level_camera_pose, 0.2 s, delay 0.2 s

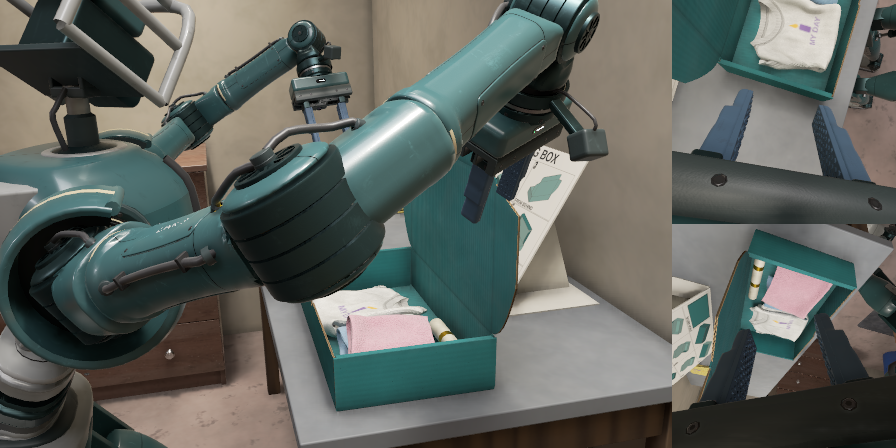R 158 185 679, -12 88 46, -76 22 -61, 50. L -17 203 1231, 20 85 -48, -96 7 -28, 50. Base. Camera 497, -1 29 96, 100 4 0
R540546420488588546424522439050 L496551558520585452404507472050 B500500500

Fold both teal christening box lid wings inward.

R545546422485582556412515455050 L502548563518582446403504474050
